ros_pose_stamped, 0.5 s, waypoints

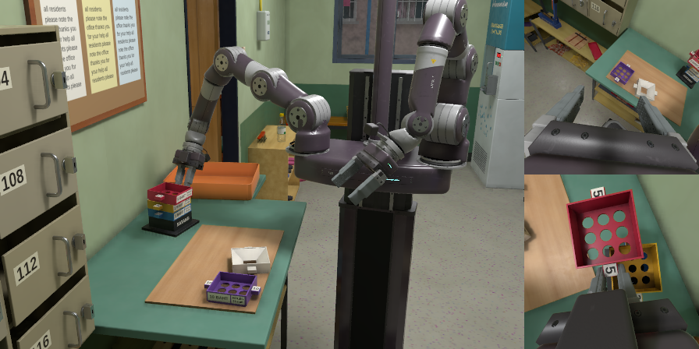R 53 -630 949, 52 -5 -86, -1 -100 6, 24. L 336 -14 1110, 39 -64 -66, -82 -57 8, 94. Base. Camera 1483 212 1515, -89 -34 -30, -36 93 0
right_pose: {position: {x: 0.0525, y: -0.6299, z: 0.9489}, orientation: {x: 0.963, y: 0.002, z: 0.268, w: 0.028}}
right_gripper: {position: 0.0238}
left_pose: {position: {x: 0.3355, y: -0.0139, z: 1.1101}, orientation: {x: 0.817, y: -0.407, z: 0.346, w: 0.219}}
left_gripper: {position: 0.0940}
base: {forward: 0.0000, left: 0.0000, turn_left: 0.000}

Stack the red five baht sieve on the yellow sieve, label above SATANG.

right_pose: {position: {x: -0.0197, y: -0.6706, z: 0.9430}, orientation: {x: 0.961, y: -0.037, z: 0.268, w: 0.049}}
right_gripper: {position: 0.0000}
left_pose: {position: {x: 0.3351, y: -0.0139, z: 1.1102}, orientation: {x: 0.817, y: -0.406, z: 0.346, w: 0.219}}
